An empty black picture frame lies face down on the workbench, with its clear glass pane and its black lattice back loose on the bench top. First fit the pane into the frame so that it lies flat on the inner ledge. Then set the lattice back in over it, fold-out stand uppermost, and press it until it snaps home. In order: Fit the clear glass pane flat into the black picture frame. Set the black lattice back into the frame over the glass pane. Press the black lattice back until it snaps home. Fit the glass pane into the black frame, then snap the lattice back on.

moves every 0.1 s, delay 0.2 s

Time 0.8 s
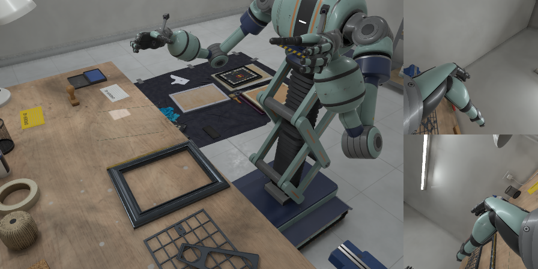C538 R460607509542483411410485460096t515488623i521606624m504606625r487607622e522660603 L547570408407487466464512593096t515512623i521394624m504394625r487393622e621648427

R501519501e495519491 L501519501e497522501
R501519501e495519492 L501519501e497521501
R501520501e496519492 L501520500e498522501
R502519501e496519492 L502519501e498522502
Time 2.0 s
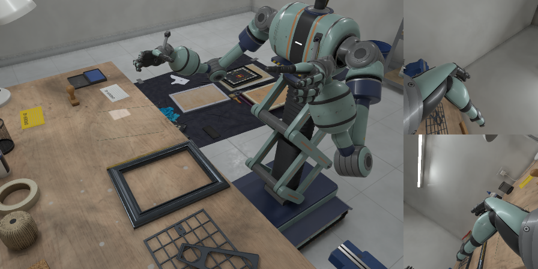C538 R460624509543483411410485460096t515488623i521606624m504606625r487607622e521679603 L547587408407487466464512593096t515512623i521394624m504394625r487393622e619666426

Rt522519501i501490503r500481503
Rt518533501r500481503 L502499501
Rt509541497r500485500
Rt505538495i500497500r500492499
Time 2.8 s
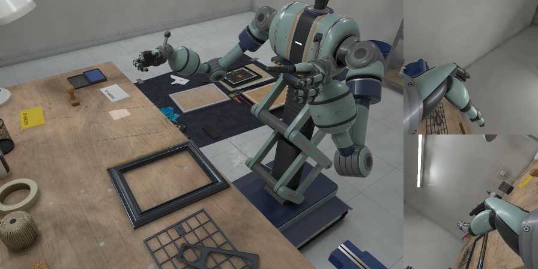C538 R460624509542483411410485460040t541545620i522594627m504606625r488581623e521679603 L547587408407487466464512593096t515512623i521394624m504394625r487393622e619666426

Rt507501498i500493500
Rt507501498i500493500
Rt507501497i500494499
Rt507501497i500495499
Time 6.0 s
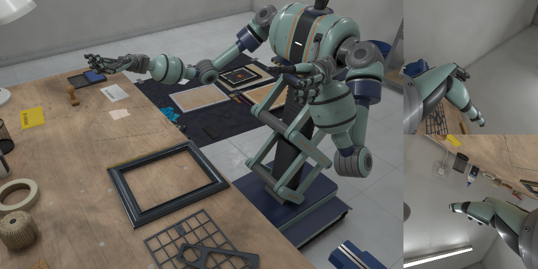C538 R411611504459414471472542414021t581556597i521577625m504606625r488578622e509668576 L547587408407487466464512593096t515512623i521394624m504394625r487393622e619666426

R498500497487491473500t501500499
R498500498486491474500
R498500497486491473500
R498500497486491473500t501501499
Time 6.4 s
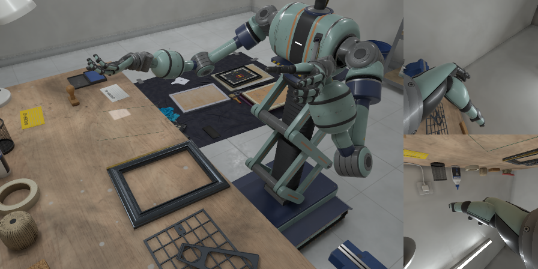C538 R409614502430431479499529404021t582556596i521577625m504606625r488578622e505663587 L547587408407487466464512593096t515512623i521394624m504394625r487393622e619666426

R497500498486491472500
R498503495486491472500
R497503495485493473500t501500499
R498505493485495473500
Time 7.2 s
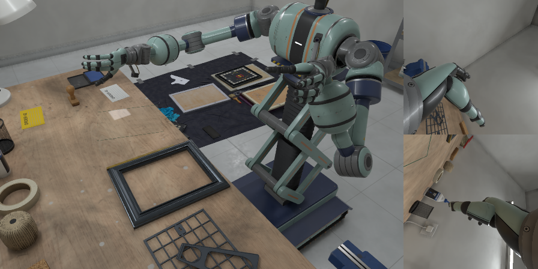C538 R404621497402493479522472407020t584557594i521577625m504606625r488578622e495642598 L547587408407487466464512593096t515512623i521394624m504394625r487393622e619666426

R501514487483504474500t500500501
R502514487483506474500t499499502
R503514487484507474500t497499504
R504513487485509474500t495498505
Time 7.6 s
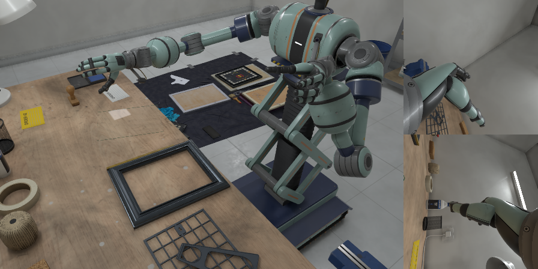C538 R403628491406526480502444417020t584557594i521577625m504606625r488578622e494641592 L547587408407487466464512593096t515512623i521394624m504394625r487393622e619666426

R505513487486511474500t495499504e503499463
R506513488487513475500e504498461
R507511488487514475500e505496458
R508511488489515475500
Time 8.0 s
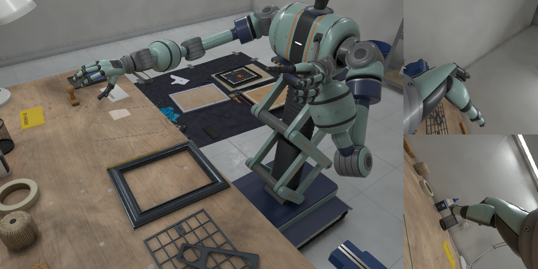C538 R405636485420557483466433434022t578555599i521577625m504606625r488578622e495642582 L547587408407487466464512593096t515512623i521394624m504394625r487393622e619666426

R508510489490517475500
R508511490491517476500
R509512490491517475500
R508517492492514478500t501500500
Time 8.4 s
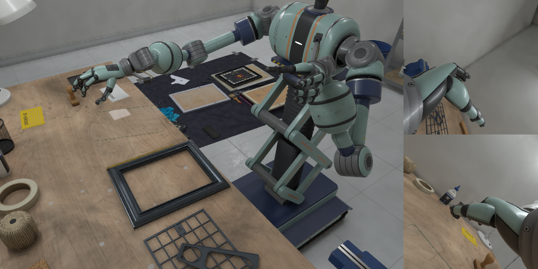C538 R408642480442581487429443458022t577555600i521577625m504606625r488578622e497641568 L547587408407487466464512593096t515512623i521394624m504394625r487393622e619666426

R507527495494511484500
R505534498496508490500t501499500
R504535500498504494500t502499499
R503529502
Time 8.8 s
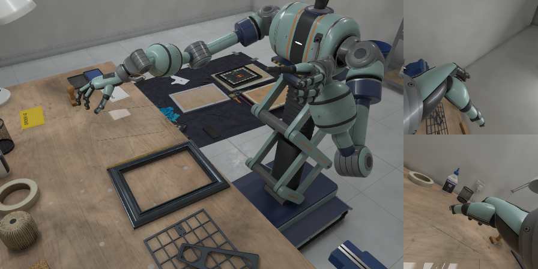C538 R411652476465593487410463479022t578555600i521577625m504606625r488578622e500637555 L547587408407487466464512593096t515512623i521394624m504394625r487393622e619666426

R503519502t501500499
R503511502t500501499
hold
Rt500501499
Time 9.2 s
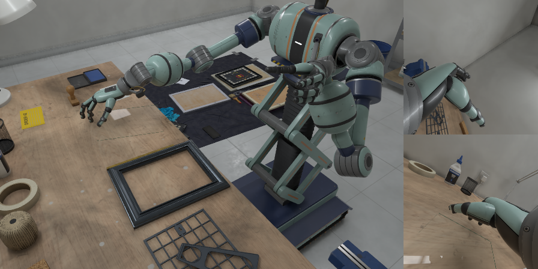C538 R411664475469594486408466481023t580554599i521577625m504606625r488578622e502641553 L547587408407487466464512593096t515512623i521394624m504394625r487393622e619666426

hold
hold
Rt501500499
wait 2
R502498502t501501500
Rt501501500
Rt501501499
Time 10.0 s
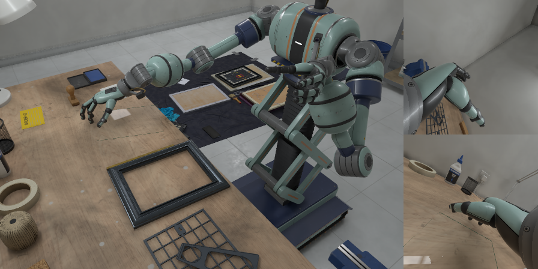C538 R411664475468594486408466481022t581555597i521577625m504606625r488578622e502642553 L547587408407487466464512593096t515512623i521394624m504394625r487393622e619666426

hold
R504499501
R507502496t501500499
R509505492500498500500
R508508494
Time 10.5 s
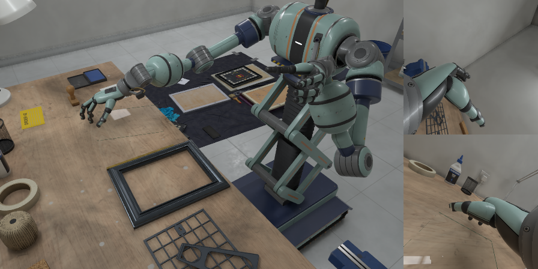C538 R411664475468594486408466481021t582557596i521577625m504606625r488578622e502641553 L547587408407487466464512593096t515512623i521394624m504394625r487393622e619666426

R505509500
R503506503t500500499
hold
hold
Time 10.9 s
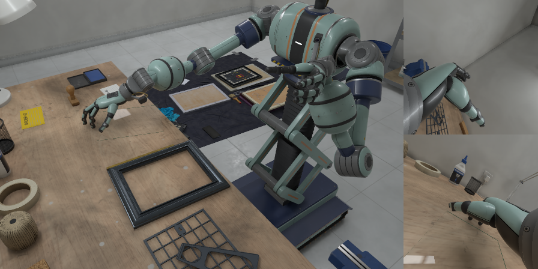C538 R413668472469594486408466479020t583557595i521577625m504606625r488578622e503643551 L547587408407487466464512593096t515512623i521394624m504394625r487393622e619666426

Rt501500500
hold
hold
R507501503t499500501
R512504504t498499502
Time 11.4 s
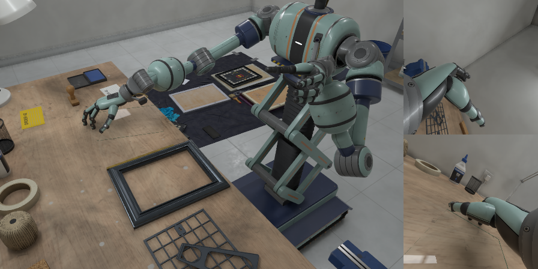C538 R413669472469594486408466479020t584557594i521577625m504606625r488578622e503643551 L547587408407487466464512593096t515512623i521394624m504394625r487393622e619666426

R516504505t497499503
R518503506t496498504i499496500e501506503
R523503506t496499503i499493500r500498500e501509506
R528503508i499490499r500496500e502512508
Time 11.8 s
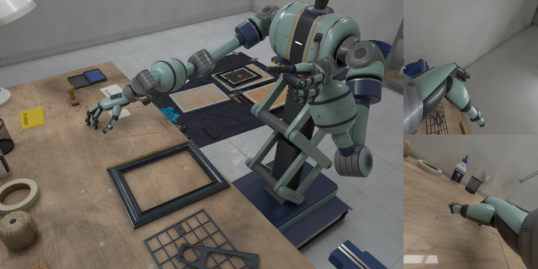C538 R416669473468594485409465479023t582556596i521581625m504606625r487580622e504647554 L547587408407487466464512593096t515512623i521394624m504394625r487393622e619666426

R528503508i500488499r500495500
R525504507t499501500i500486498r500494500
R519504505i500487498r500496500
R513503503i500489498r500499500
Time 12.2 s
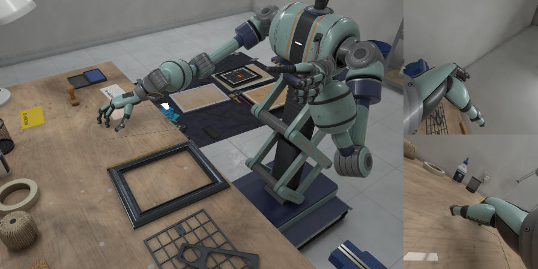C538 R426669476467593485409465479022t578555599i521578625m504606625r487577622e504653561 L547587408407487466464512593096t515512623i521394624m504394625r487393622e619666426

R505494502i500493499r500503500
R502484501500500499500i500497499r500505500
R514477504499499504500i501505501r500503500
R532478510499498509500t501500500i500508501
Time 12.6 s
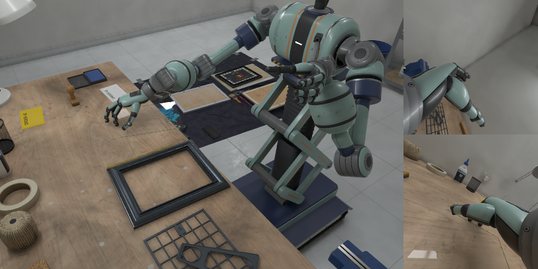C538 R431668477468594485409465479018t577556599i521570624m504606625r487575622e504655563 L547587408407487466464512593096t515512623i521394624m504394625r487393622e619666426

R545482515498497513500i500506501
R551484518497496515500t502499500e506520526
R554487518498496516500e507519526
R553489517498496516500t502499500e508517522
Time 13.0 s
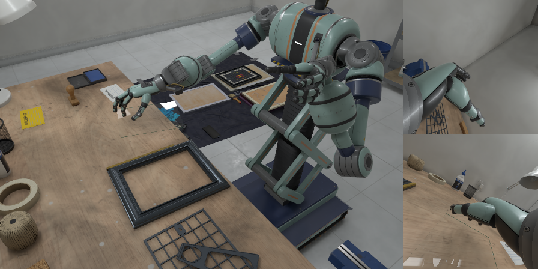C538 R442659480458589482414454478021t578556599i521576625m504606625r487579622e505660570 L547587408407487466464512593096t515512623i521394624m504394625r487393622e619666426

R546492514498496514500t501499499e508515517
R538494512498497511500t501499499e507511512
R527495509499498508500t501500499
R518496506500499505500t500501499
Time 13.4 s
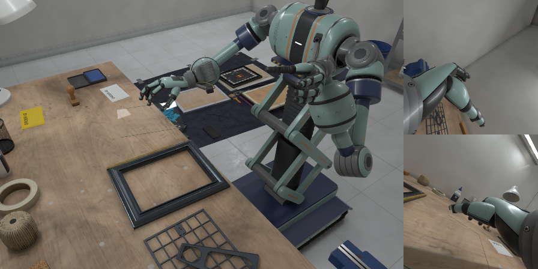C538 R463654486440576476428435475022t580555599i521577625m504606625r487579622e508668581 L547587408407487466464512593096t515512623i521394624m504394625r487393622e619666426

R509499503
R504499501500500501500t500501499
hold
hold
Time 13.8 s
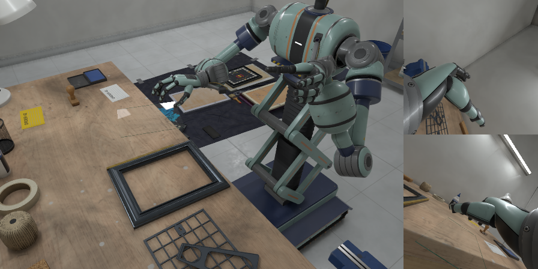C538 R470653489434571475434430474022t580555598i521577625m504606625r487579622e510670584 L547587408407487466464512593096t515512623i521394624m504394625r487393622e619666426

R508502504499500504500t494493507i500498500m500498500r500498500
R515506507497500508500t475481520i500495500m500495500r500495500
R520509508497500510500t451473525i500495500m500492500r500495500
R521509508496501511500t443462518i500495500m500490500r500495500
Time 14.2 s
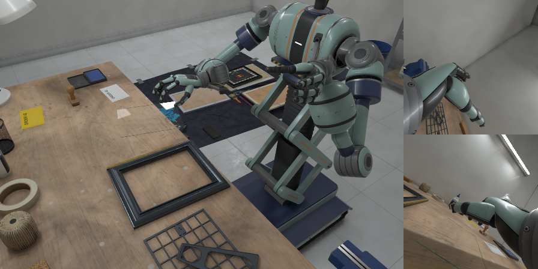C538 R472653489433569474436428475023t579554599i521577625m504606625r487578622e511671585 L547587408407487466464512593096t515512623i521394624m504394625r487393622e619666426

R521509509496501511500m500489500r500496500e509509510
R521510509497500511500m500489500
R519512508497499510500t494495499m500489500
R517514507496498509500t499502499m500489500
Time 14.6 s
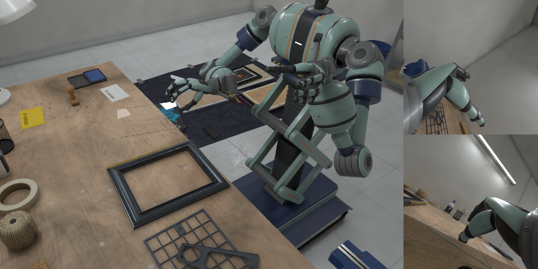C538 R480657493423556471447417479052t521515625i521570625m504594625r487572622e516676590 L547587408407487466464512593096t515512623i521394624m504394625r487393622e619666426

R511516505497497507500t500506500m500489500
R503517503498495504500t500509500m500490500
R495515500498495501500t500511500m500493500
R490512499499496500500t500511499i500494499m500498500
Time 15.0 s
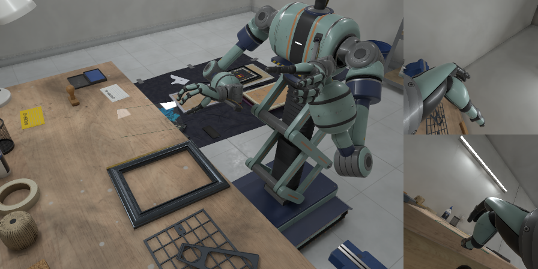C538 R486663495417544467459410482047t515513624i521570625m504580625r487571622e520679597 L547587408407487466464512593096t515512623i521394624m504394625r487393622e619666426

R488506497t500499500i500499500m500499500e493494499
R488502497t500499500i500501500m500496500e492494495
R493499498t501509498i500497499m500497499
R498499500t502525494i499488497m500494498
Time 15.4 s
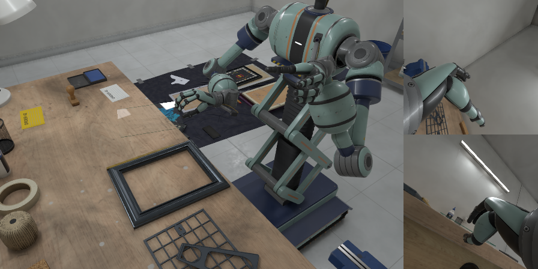C538 R482668494418543461461410481032t515524624i521567625m504574625r487571622e519678601 L547587408407487466464512593096t515512623i521394624m504394625r487393622e619666426

Rt500500501i500502500m500499500
Rt499491502
Rt499485503
Rt499500501i500498501m500498501r500497500
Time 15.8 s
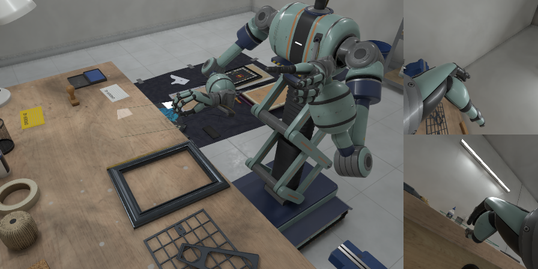C538 R480668494418543461461410481014t516536622i521561624m504569624r487571622e518677600 L547587408407487466464512593096t515512623i521394624m504394625r487393622e619666426

Rt500505500i500497500m500496500r500495500
Rt500507500i500496500m500495500r500495500
Rt500506500i500495500m500495500r500495500
Rm500495500r500495500
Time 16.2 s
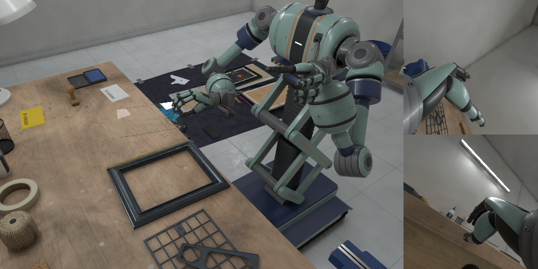C538 R480668494418543461461410481025t515527625i521566625m504568625r487568622e518677600 L547587408407487466464512593096t515512623i521394624m504394625r487393622e619666426

Rt500505500i500495500m500495500r500495500
Rt500505500i500495500m500495500r500495500
Rt500505500i500495500m500495500r500495500
Rt500505500i500495500m500495500r500494500
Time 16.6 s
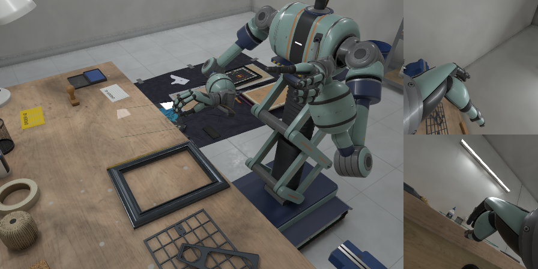C538 R480668494418543461461410481013t515533625i521561625m504561625r487561622e518677600 L547587408407487466464512593096t515512623i521394624m504394625r487393622e619666426

R501499501499500501500t500500499i500495500m500495500r500494500
Ri500495500m500495500r500494500
R501499500500500500500t500505498i500498499m500499499r500495500
Rt502519494i499493496m500497497
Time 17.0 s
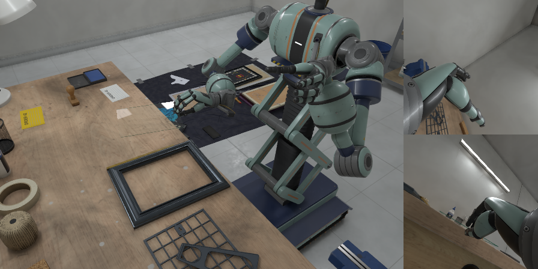C538 R480668494418542461462409482004t515537625i521555626m504555626r487554622e518677600 L547587408407487466464512593096t515512623i521394624m504394625r487393622e619666426

R502499501t504533487i499486493m500494496
R501495501t506541478i499479489m501490495r501494497
R499486500t505539478
R492476498500499501500m501489494r502491496
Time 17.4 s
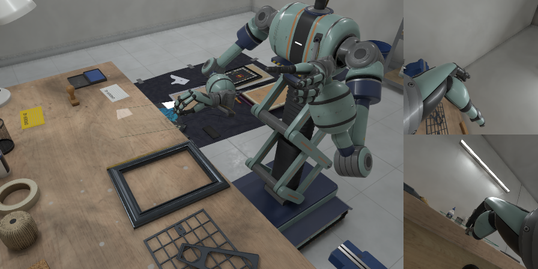C538 R480668494418542461462409482000t515539624i521552624m504553624r487552623e518678600 L547587408407487466464512593096t515512623i521394624m504394625r487393622e619666426

R483468496501498502500e483483493
R475463494502497503500r502492496e478477494
R470458493502496504500e477474493
R467458492502496504500e478474493
